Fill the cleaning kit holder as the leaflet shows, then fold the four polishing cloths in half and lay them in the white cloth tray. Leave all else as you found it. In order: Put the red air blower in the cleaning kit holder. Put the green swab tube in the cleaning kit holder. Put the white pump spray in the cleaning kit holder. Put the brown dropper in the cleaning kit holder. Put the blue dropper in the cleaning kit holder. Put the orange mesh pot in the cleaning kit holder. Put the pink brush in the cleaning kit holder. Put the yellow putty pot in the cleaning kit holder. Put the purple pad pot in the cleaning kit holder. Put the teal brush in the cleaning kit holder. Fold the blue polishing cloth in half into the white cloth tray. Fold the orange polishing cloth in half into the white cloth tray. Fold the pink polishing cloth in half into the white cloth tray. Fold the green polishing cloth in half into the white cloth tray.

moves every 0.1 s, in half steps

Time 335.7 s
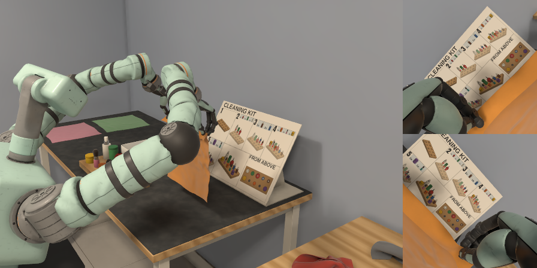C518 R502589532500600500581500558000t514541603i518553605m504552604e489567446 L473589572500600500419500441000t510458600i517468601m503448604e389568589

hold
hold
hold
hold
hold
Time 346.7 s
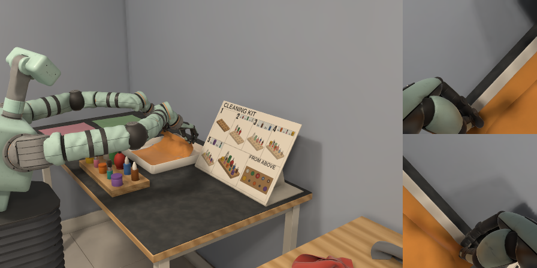C518 R486640652515598511580482557000t514541603i518553605m504552604e443602561 L456640693514598511420518442000t510457600i517468601m503451603e357602684

R471476479492500513500e500478500 L473478479492500511500
R471480479490500512500 L469482478492500513500
R469484478490500512500 L470486476492500513500
R470490474490500512500 L470488476490500512500
R470492474492500513500 L470492474490500512500e496488501
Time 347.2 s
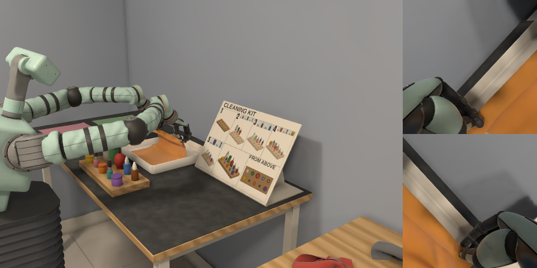C518 R478636646503600502581496558000t514541603i518553605m504552604e444597558 L448637686503600502419504441000t510457600i517468601m503451603e354598686

R470496476492500513500 L470496474492500511500e496488501
R470500476492500511500 L470502476492500511500
R468504476492500511500 L470506476492500513500
R470508476492500511500 L469508478492500513500
R472510477492500511500 L469510478492500511500
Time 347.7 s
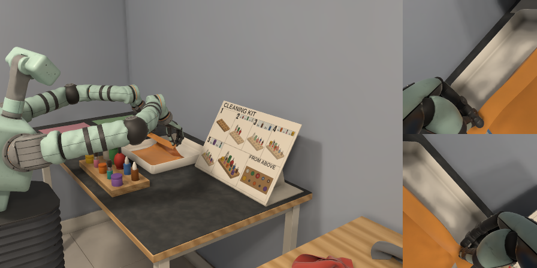C518 R470638640493600495581509558000t514541603i518553605m504552604e445595553 L440639680493600495419491441000t510457600i517468601m503451603e351596687

R471514479492500511500 L471514479492500511500
R473516479492500511500 L473516479492500511500
R473518479492500511500 L475518481494500509500
R475522481492500509500 L475520481495500507500
R476524484495500507500 L477524482494500509500
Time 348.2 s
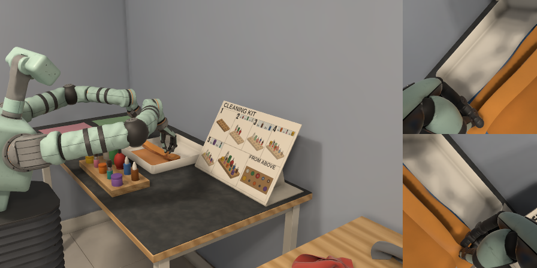C518 R462644634484598488580520557000t514541603i518553605m504552604e446596551 L433645675484598489421481442000t510457600i517468601m503451603e349597689

R476524484495500507500 L478526484494500509500
R478526484494500509500 L478526486495500507500
R480526486494500509500 L478526486495500507500
R484522487495500505500 L484522487495500507500
R488518490497500504500 L488518490
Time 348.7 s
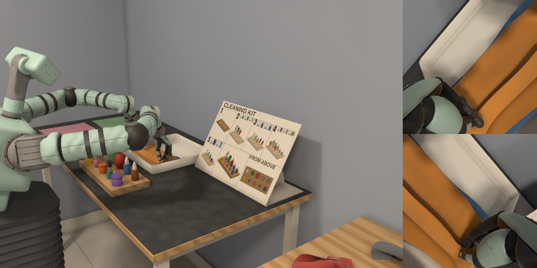C518 R457652631478596484578527556000t514541603i518553605m504552604e446599549 L428652671478596484422473443000t510457600i517468601m503451603e348600690

R491512492497500504500 L491512492498500502500
R493506495 L492506497498500502500
hold
hold
L498496498
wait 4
Rt502517491i499486495m500494498 Lt505490495i499507496m500502499
Rt500503497i499494497m500499499 Lt504503501i501494502m500498501
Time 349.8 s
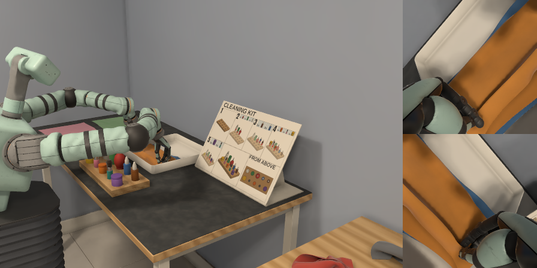C518 R456654630477596483578529556000t514541603i518553605m504552604e447600549 L427654670477596483422471444000t510457600i517468601m503451603e348601690

Rt499486501i499502500m499505501 Lt503517504i502480504m500493502
Rt499480502i500506501m499506501 Lt503522504i502477503m500491502
Rt499480502m500506501 Lt503520504i501482502
Rt500489501 Li499488501
Ri500501500
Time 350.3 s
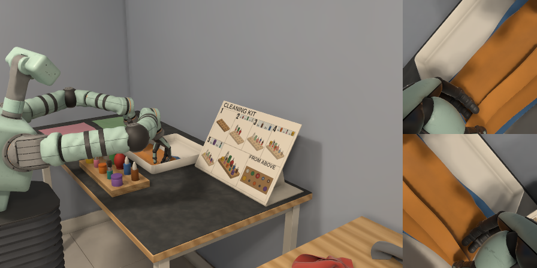C518 R456654630477596483578529556024t512521604i518558606m504558605e447600549 L427654670477596483422471444021t512478604i518446605m503442605e348601690

hold
hold
hold
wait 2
R498492500 L498492500
R500486500502500498500 L500486500502500498500
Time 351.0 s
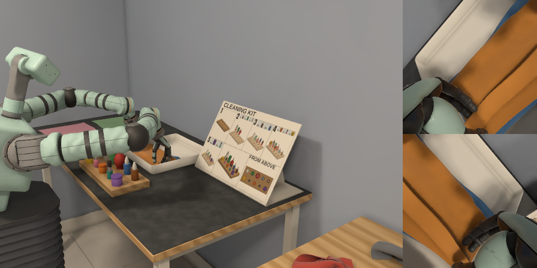C518 R456653630477596483578529556026t513520604i518558605m504558605e447599549 L427653670477596483422472444025t512480604i517443605m503442605e348600690

R500478498505500497500 L500478500503500496500
R500470498505500495500 L500470500503500494500
R500460500506500491500 L500460500505500493500
R500454500508500489500 L500454500508500491500
R498452498508500489500 L498452500508500489500
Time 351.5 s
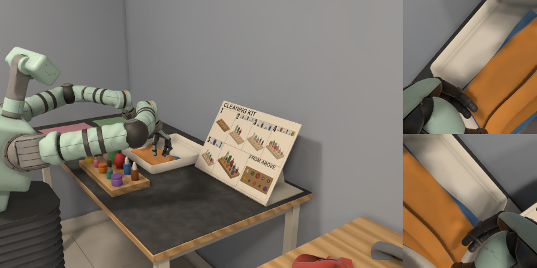C518 R457644630484598489580520557026t513520604i518558605m504558605e447595546 L428644671484598488421480442025t512480604i517442605m503442605e347596691

R498452498508500489500 L498450500508500487500
R496452497508500489500 L496452499508500487500
R496452497508500489500 L496452497508500489500
R494452497508500491500 L495452495508500491500
R492452497505500493500 L493452495505500493500
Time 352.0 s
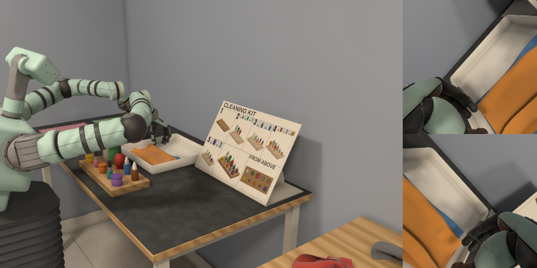C518 R457631630494600496581507558026t513520604i518558605m504558605e446590543 L428631671494600496419493441025t512480604i517442605m503442605e343590691

R493452495505500493500 L493452495505500493500
R495454495505500493500 L495454495505500495500
R494460497503500494500 L495458495503500494500
R494468497503500496500 L494466497503500494500
R496476497503500496500 L496476497
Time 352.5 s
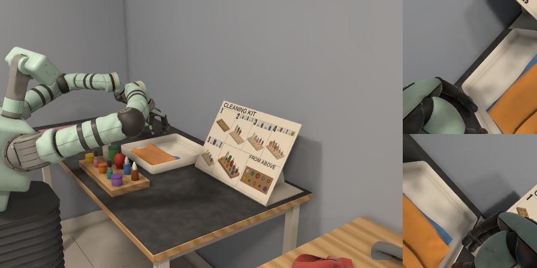C518 R456621629499600500581501559026t513520604i518558605m504558605e445585541 L427621670499600499419499441025t512480604i517442605m503442605e341585691

R496484497 L496484497
hold
L498496500
hold
L498496498500500498500
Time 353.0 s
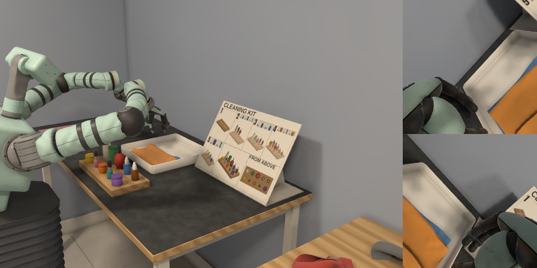C518 R456620629499600500581500559026t513520604i518558605m504558605e445584541 L427620670500600500419499441025t512480604i517442605m503442605e341584691

hold
hold
R498500500 L498502500
R500506502 L500508500
R500516502 L502514498
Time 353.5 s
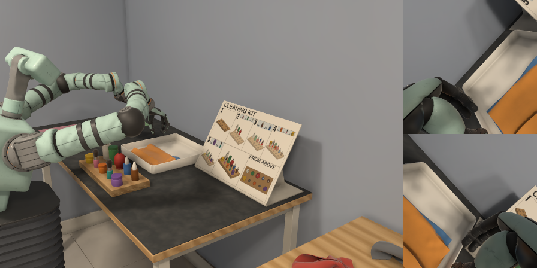C518 R456621630499600500581500559026t513520604i518558605m504558605e445584541 L427621670500600500419500441025t512480604i517442605m503442605e341584691

R497524504 L503522496
R497532506 L505534497
R499538508500498498500 L507540497502500500500
R499542508 L507542497
R499544508 L507544497
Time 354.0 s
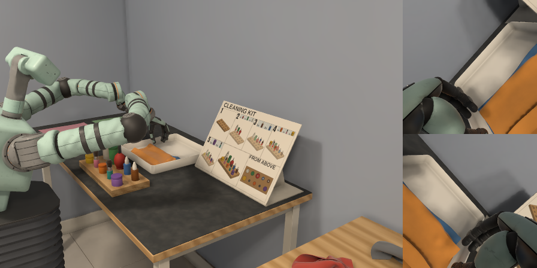C518 R456632632500600500581500559026t513520604i518558605m504558605e446589543 L429632670500600500419500441025t512480604i517442605m503442605e343589691

R499546508 L505544495
R499544508 L505546497
R499544506 L504546499
R498546502 L502544498
R498544500e503522509 L500544498
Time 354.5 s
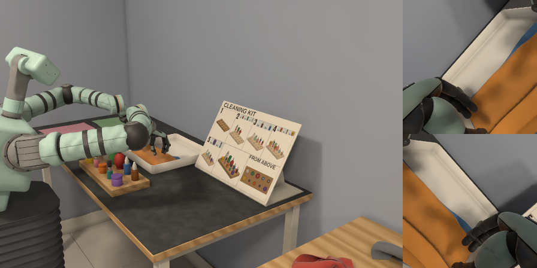C518 R456646634500600500581500559026t513520604i518558605m504558605e447597545 L431646669500600500419500441025t512480604i517442605m503442605e345597691

R498542500 L498542498e506524499
R498534500 L496536499
R498526498 L496524499
R498518498 L498518498
R498508500 L498510498
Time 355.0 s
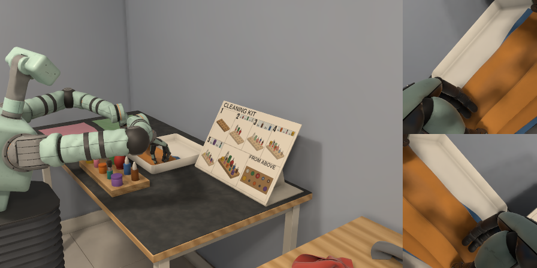C518 R457654634500600500581500559026t513520604i518558605m504558605e447601545 L431655669500600500419500441025t512480604i517442605m503442605e346602692

hold
L498498500
hold
R498498498
hold
L498498498
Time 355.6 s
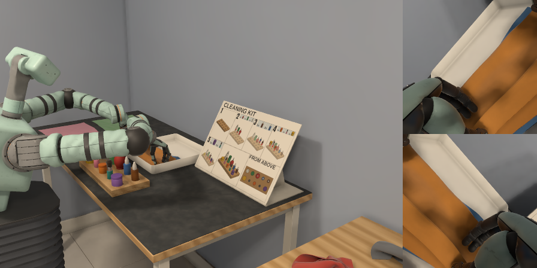C518 R456655634500600500581500559026t513520604i518558605m504558605e447601545 L431655669500600500419500441025t512480604i517442605m503442605e346602692

R498500500 L498500498
L498500500
R498500498 L498500500
R498500498 L498500500
R498500500 L498500498
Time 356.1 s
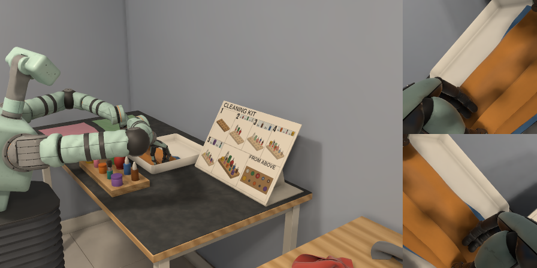C518 R457656634500600500581500559026t513520604i518558605m504558605e447602545 L431656669500600500419500441025t512480604i517442605m503442605e346603692

R498500500 L498500498
R498502500
L498498500
hold
Rt500501500 L498498500
hold
Rm499500500
hold
Rt500497500i500503500m499503500 Lt500503500i500496500m500497500
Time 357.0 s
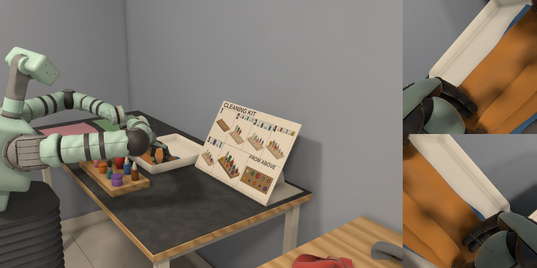C518 R456657634500600500581500559025t513521604i518558605m503558605e447602546 L431657669500600500419500441025t512480604i517442605m503442605e346603692

R498500498t500491500i500510500m500509500 L498498498t500510500i500491500m500491500
Rt500485500i499516499m500515500 L498500498t501516500i500488500m500488500
Rt500484500i499516499m500516500 Lt501516500m500490500
Rt500490500i499512499m500513500 L498498500t501512499i500494500m500492500
Rt500499500i500503500 Lt500504500i500496500
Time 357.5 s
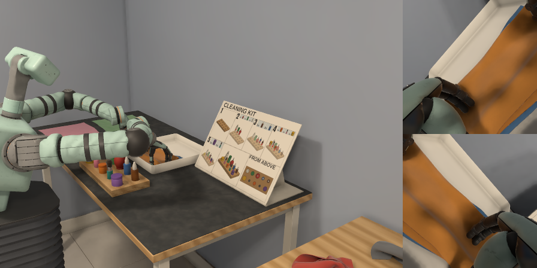C518 R456657634500600500581500559057t512505605i517575605m503574605e447602545 L431657669500600501419500441053t513496604i517430605m503430605e346603692

Rt500503500i501497501m501504500 L498500500t499497500m501496500
Ri501495501m501501500 Lt499495501
Rm501500501 Li501500500m501498501
Ri500497500m500498501 Lm500499501
Ri500497500m500497501
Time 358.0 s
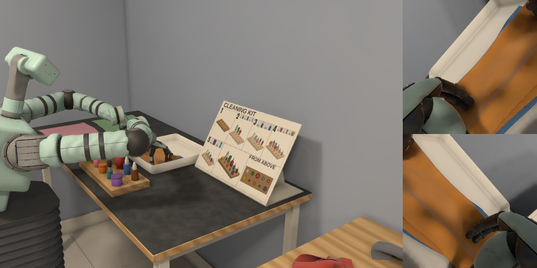C518 R457657634500600500581499559053t513508605i518571605m504575605e447602545 L430657669500600501419500441052t513493605i518428605m504428605e346603692

R498500500i500497500m500497501 Lt500499500i500501500
Rm500496500 Lm500500501
Rm500496500
Rm500496500
R498498500m500496501
hold
Rm500497500 Lm499500500
Ri500501500
Lm499501500
hold
Ri500501500
R496494497 L498494500
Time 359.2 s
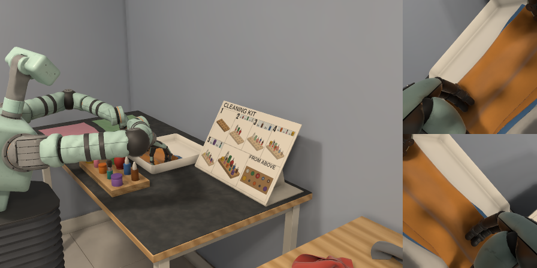C518 R457657634500600500581499559049t513508605i518570605m504570605e447602546 L431657669500600501419500441051t513492605i518429605m503429605e346603692

R498488498 L498488500i499501500m500501500
R498476500m499500500 L500476500i500501500
R498464500m500501500 L498464498
R496454497m500502500 L498454498498500500500
R497444495 L496444497
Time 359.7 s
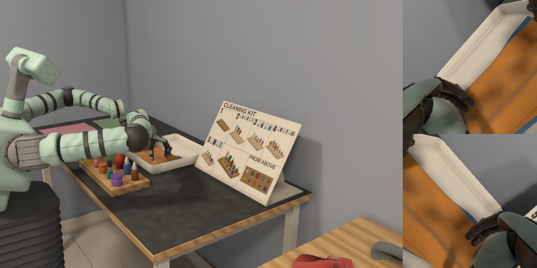C518 R456648634500600500581500559050t513508605i518570605m503570605e447599545 L431648669500600500419500441050t513492605i518430605m503430605e346599692

R495440493498502502500 L492440499
R493438491 L489438496
R490438486500500500500 L483438495
R487438481 L479438494
R487438481 L479438492
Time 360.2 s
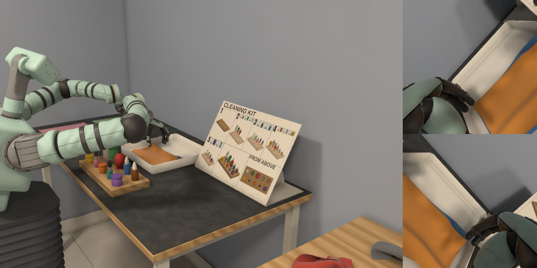C518 R454632630500600500581500559050t513508605i518570605m503571605e446590542 L427632668500600500419500441050t513492605i518430605m503430605e342590692

R487440481 L479438494
R489442482 L481442495
R489446484 L481446495
R490454486 L483454495
R492462490 L487462496
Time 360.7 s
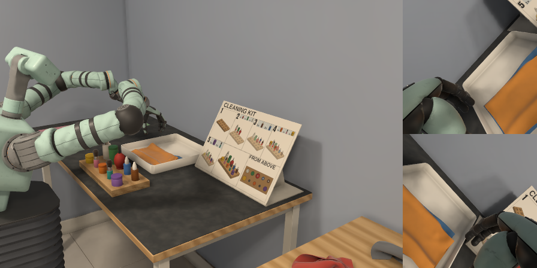C518 R452618626500600500581500559050t513508605i518570605m503571605e444582538 L422618667500600500419500441050t513492605i518430605m503430605e339582692

R495474493 L490474498
R497484495 L494484499
R496492497 L496492497
hold
R498496498
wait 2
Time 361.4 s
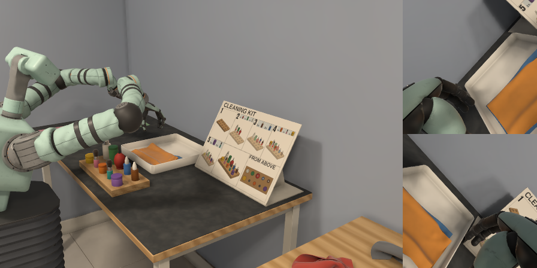C518 R451615625500600500581500559050t513508605i518570605m503571605e444580537 L421615667500600500419500441050t513492605i518430605m503430605e338580691

B499505500
B498514500
B496523500
B494532500
B492540500
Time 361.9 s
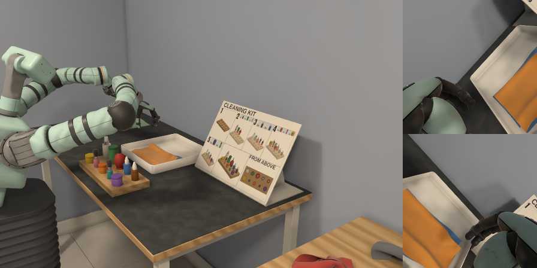C518 R443615634499600500581501559050t513508605i518570605m503571605e437580545 L413615675500600500419500441050t513492605i518430605m503430605e330580698

B491547501
B491553501
B490559500
B489563500
B488565501
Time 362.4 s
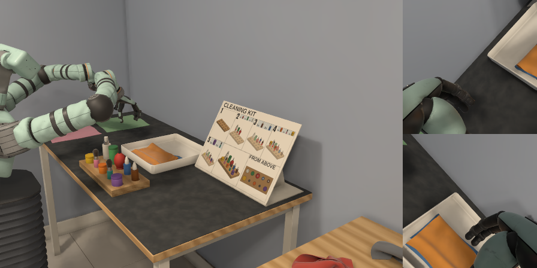C518 R420615657499600500581501559050t513508605i518570605m503571605e415580566 L390615698500600500419500441050t513492605i518430605m503430605e308580720

B488566501
B488565500
B488563500
B489560501
B490556501
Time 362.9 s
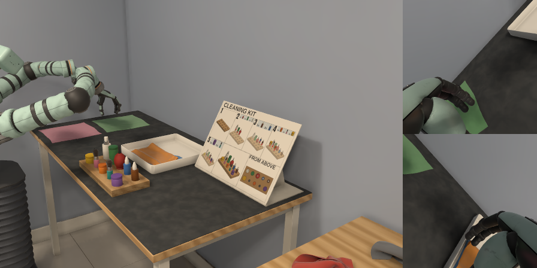C518 R394615682500600500581500559050t513508605i518570605m503571605e389580592 L363615723500600500419500441050t513492605i518430605m503430605e282580745

B491550500
L501496496 B492543500
B494535500
B495526500
B497517500
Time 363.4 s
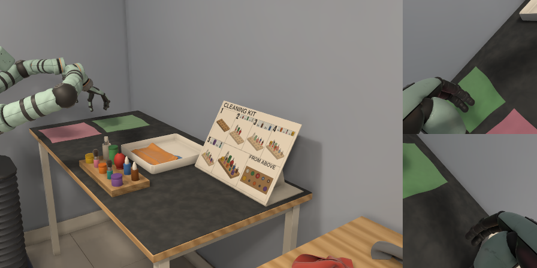C518 R379615696500600500581500559050t513508605i518570605m503571605e373580607 L349615738500600499419500441050t513492605i518430605m503430605e266580761

B499508500
hold
B500501500
hold
B499502500
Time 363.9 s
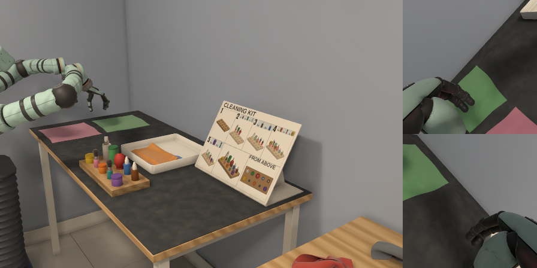C518 R378615697499600500581501559050t513508605i518570605m503571605e371580609 L348615738500600500419500441050t513492605i518430605m503430605e264580763

B499504500
B499505500
B499505500
B499506500
B499507500
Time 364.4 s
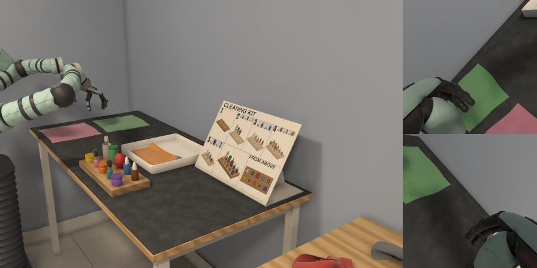C518 R376615699500600500581500559050t513508605i518570605m503571605e369580611 L346615740500600500419500441050t513492605i518430605m503430605e262580764

B499508500
B498508500
B498508500
B498509500
B498510500
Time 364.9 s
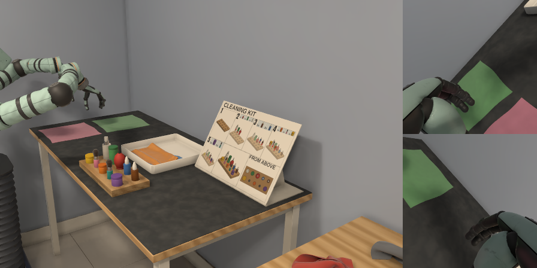C518 R372615702500600500581500559050t513508605i518570605m503571605e366580614 L342615744500600500419500441050t513492605i518430605m503430605e259580768

B499510500
B499510500
B498510500
B498510500
B498511500
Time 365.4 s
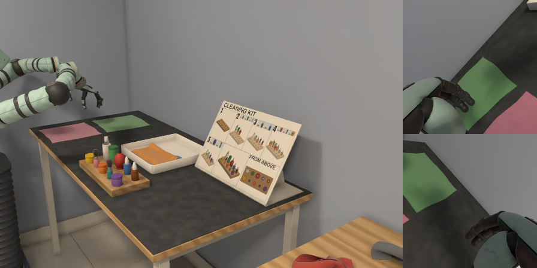C518 R368615707500600500581500559050t513508605i518570605m503571605e362580618 L338615748500600500419500441050t513492605i518430605m503430605e255580772

B498511501
B498510501
B498510500
B498509500
B498509500
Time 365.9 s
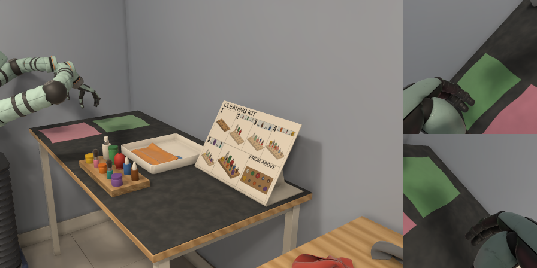C518 R364615711500600500581500559050t513508605i518570605m503571605e358580623 L334615752500600500419500441050t513492605i518430605m503430605e251580776

B499509500
B499508500
B499507500
B499507500
B499507500
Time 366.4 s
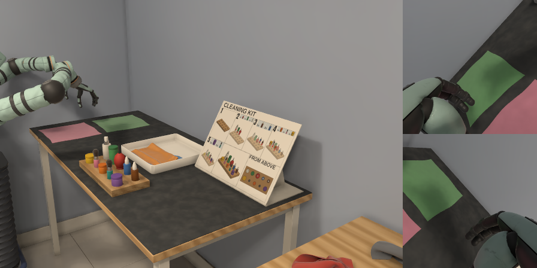C518 R361615714500600500581501559050t513508605i518570605m503571605e354580626 L331615755500600500419500441050t513492605i518430605m503430605e247580779

B499506500
B499504500
B499504500
hold
B499502500
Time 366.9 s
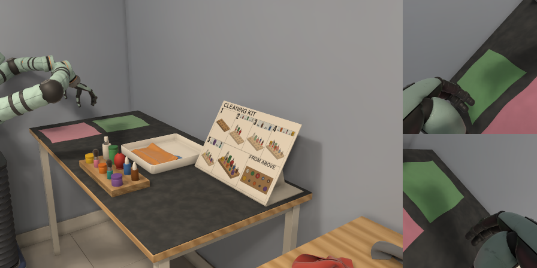C518 R359615716500600500581500559050t513508605i518570605m503571605e353580627 L329615757500600500419500441050t513492605i518430605m503430605e246580781

hold
hold
hold
hold
hold
hold
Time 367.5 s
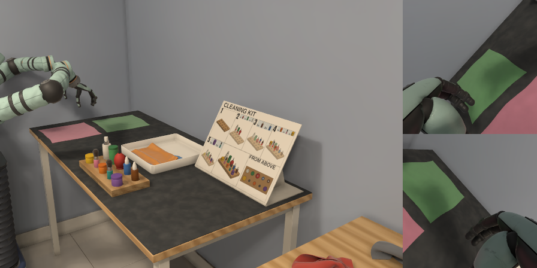C518 R359615716500600500581500559050t513508605i518570605m503571605e352580628 L329615757500600500419500441050t513492605i518430605m503430605e245580781

hold
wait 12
R492500497t500504500i500496500m500496500 L492500499t500497500i500504500m501504500
R486502498t500505500i500495500m500495500 L486502498t500492500i500505500m501505500
R476506496i500495500m500495500 L476506496t500496500i500505500m500505500
R465512494t500504500i500495500m500495500 L467512494t500496500i500505500m500505500
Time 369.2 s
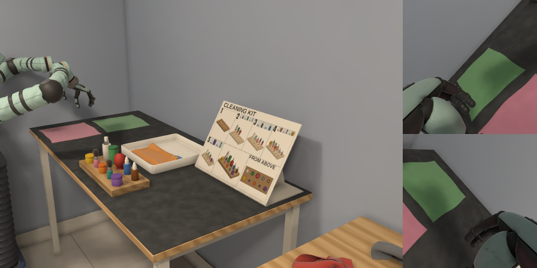C518 R357617715500600500581500559042t513512605i518566605m503566605e352580627 L327616756500600500419500441040t513487605i518434605m504434605e243580782

R498496500t500504500i500495500m500495500 L498496500t500499500i500502500m500502500
Rt500504500 Lt500496499i500502500
Rm500499500 Lt500495499i500502500m500501500
Rt500504500i500497500m500499500 Li500503500
Rt500504499m500498499 Lt500497500m500502500
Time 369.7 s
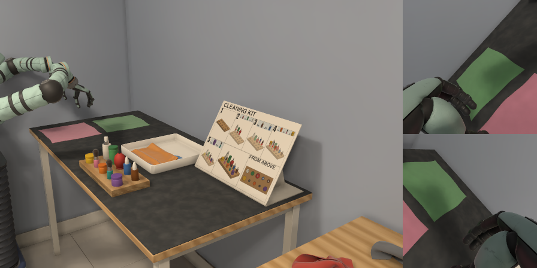C518 R357617715499600500581501559032t513517605i518561605m503562605e352580628 L327616756500600500419500441032t513482604i518438605m504437605e244580782

Rt500501500i500501500m500499500 Lt500497500i500503500m500502500
Rt500499500 Lt500501500i500499500m500501500 B498494500
Rm500501501 Li500499500 B493481500
Rm500501500 B488468500
B485459500
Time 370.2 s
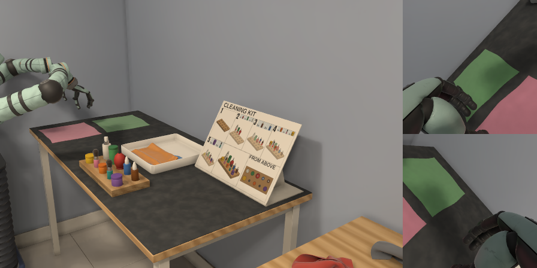C518 R358617709500600499581501559032t513517604i518562605m503561605e354580619 L328617750500600499419499441031t513482604i518439605m504438605e246580773

B484455500
B486460500
B490472500
B495486501
L491502515 B496494508
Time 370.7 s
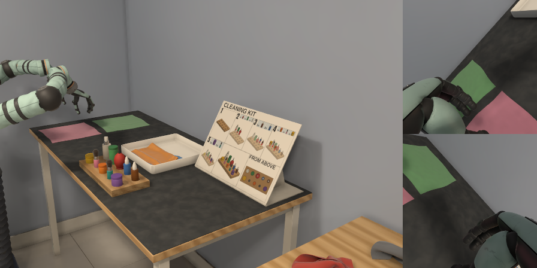C518 R364616688499600500580500559032t513517604i518562605m503562605e360580602 L334616729500600500420500441032t513483604i518439605m504438605e250580756

B492493522
B486486538
B481480551
B478477560
B477475565
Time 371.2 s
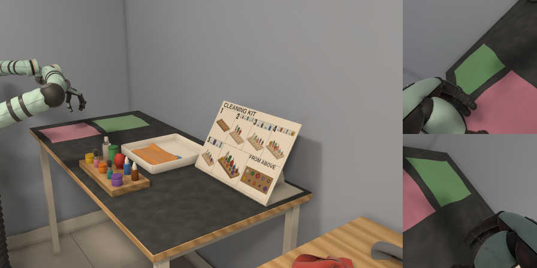C518 R351616697500600500570500571032t513517604i518562605m503562605e360579610 L314616733500600500430500429032t513483604i518439605m504438605e228580746

B477475566
B478477561
B482481551
B487486537
B492492521
